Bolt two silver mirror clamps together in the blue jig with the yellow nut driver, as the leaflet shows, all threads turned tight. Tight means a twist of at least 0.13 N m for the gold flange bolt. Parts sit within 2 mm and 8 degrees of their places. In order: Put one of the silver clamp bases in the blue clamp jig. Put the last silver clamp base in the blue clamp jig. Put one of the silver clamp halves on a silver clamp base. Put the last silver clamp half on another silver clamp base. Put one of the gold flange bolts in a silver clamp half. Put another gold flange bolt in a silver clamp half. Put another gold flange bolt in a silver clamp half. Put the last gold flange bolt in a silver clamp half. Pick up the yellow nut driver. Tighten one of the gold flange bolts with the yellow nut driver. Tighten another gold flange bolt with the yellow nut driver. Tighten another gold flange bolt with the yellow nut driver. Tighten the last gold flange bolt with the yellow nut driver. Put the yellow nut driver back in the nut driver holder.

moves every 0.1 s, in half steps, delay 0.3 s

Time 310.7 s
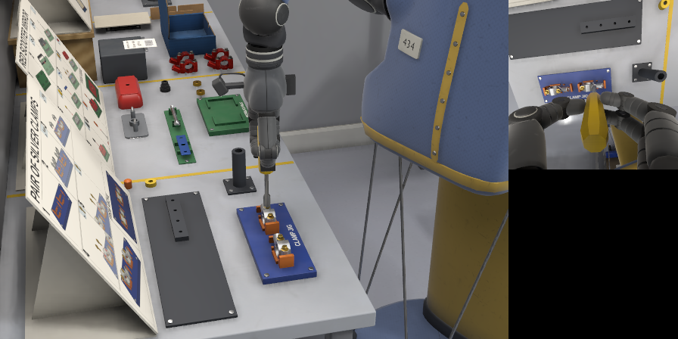C529 R501666560500600500513500599019t500478658i515519660m485519660e455529648

R503500500501598502500e487516499
R503500500502596499500
R501498502500596500500e486516505
R503500500500598500500
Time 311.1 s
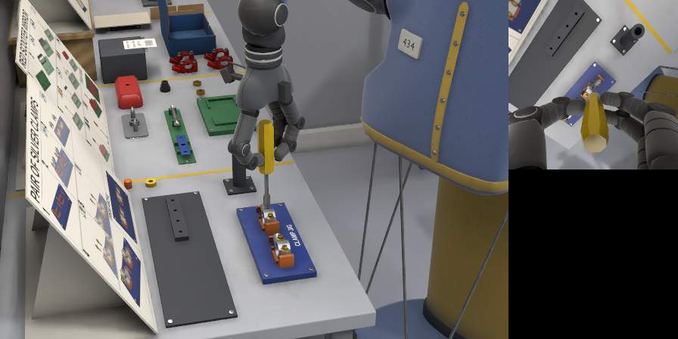C529 R500666560500600500576500565019t500478658i515519660m485519660e453532648

R503500500500598500500e490514500
R503498500502596499500
R503498500503596500500e490514500
R503498500503598500500
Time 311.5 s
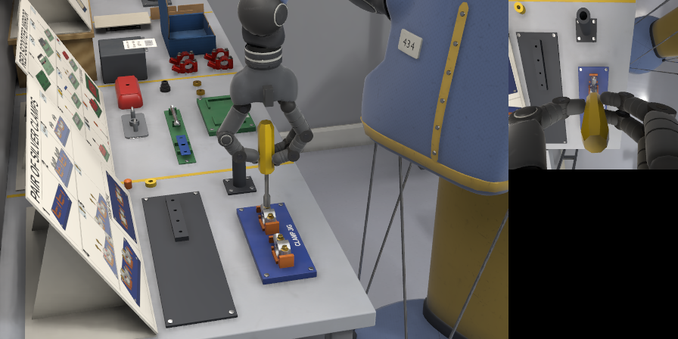C529 R500666561500600500600500499019t500478658i515519660m485519660e451535648

R504498502500598500500e491514501
R504500502500596500500
R503500500500596500500e488514501
R504498499502598499500
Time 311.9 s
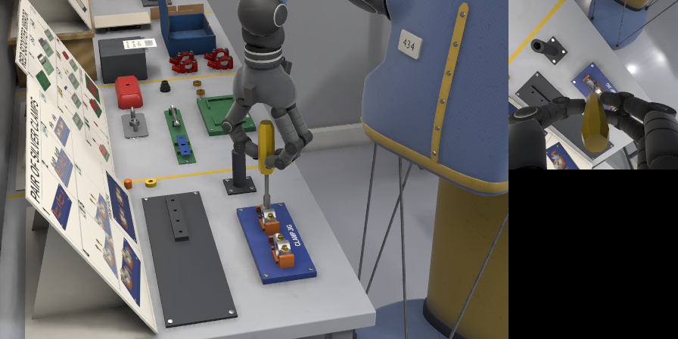C529 R500666561500600500574500433019t500478658i515519660m485519660e449538648

R504498499503598500500e490514500
R503500500503596500500
R504500499501590502500e490514500
R504498499500558500500
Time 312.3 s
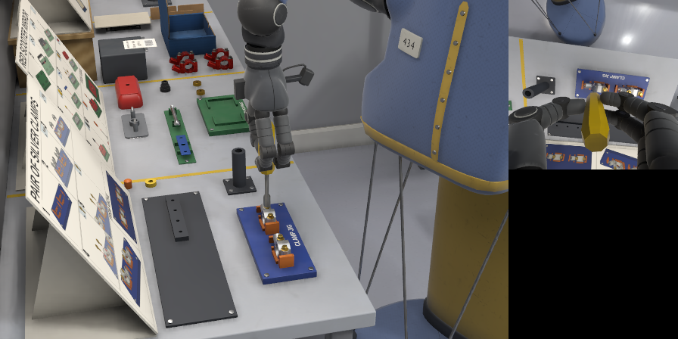C529 R501666561501600500519500402019t500478658i515519660m485519660e447540648

hold
hold
hold
R503500500500496500500t500502499i500498499m500498499
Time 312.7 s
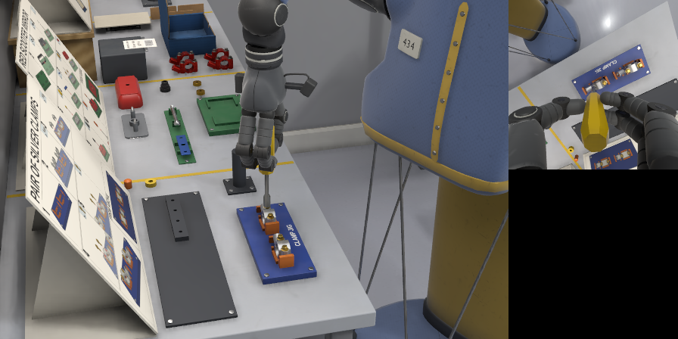C529 R501666561501600500467500405019t500478658i515519660m485519660e446542648

R503500500500492500500t500500499i500499500m500499500
R503498500500484500500t500498500i500502500m500502500
R502498499501474502500t500497500i500503500m500503500
R502498499500446500500t500496500i500505500m500505500e506492501
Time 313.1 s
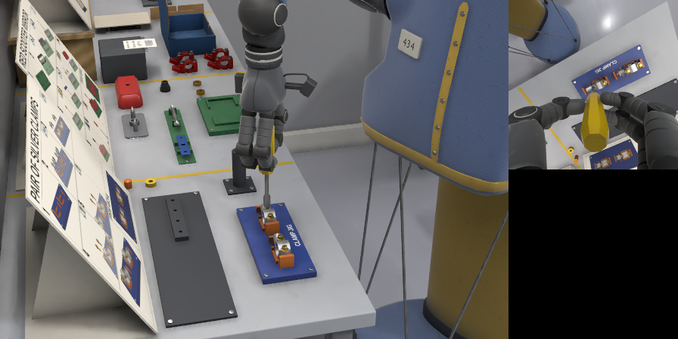C529 R501666561501600500470500405019t500478658i515519660m485519660e445542648

R502498499500420500500
R503496500498406501500i500504500m500504500
R502498499498404501500i500502500e507490503
R502498499500404500500t500500501
